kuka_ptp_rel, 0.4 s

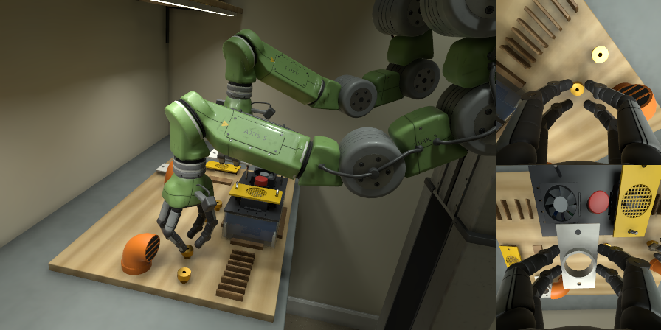R joints -25 -25 83 55 121 147 56, 436 -34 168, 1 0 -100, 1 100 0, 53, tips 18 -34 146, 18 35 146, -18 35 146, -18 -34 146. L joints 0 -21 64 59 45 -127 -90, 467 201 64, 0 0 -100, 71 71 0, 17, tips 18 17 146, 18 -16 146, -18 -16 147, -18 17 147. Torso joints 809. Base. Camera 277 735 473, 14 -91 -39, -98 -19 10

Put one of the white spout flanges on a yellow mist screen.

R: PTP_REL {A1 -13.87, A2 -2.55, A3 -1.50, A4 5.55, A5 -3.11, A6 3.64, A7 10.83}
R: GRIP(38.1)
L: PTP_REL {A1 0.00, A2 0.06, A3 -0.02, A4 -0.05, A5 -0.01, A6 0.01, A7 -0.01}
L: GRIP(17.4)
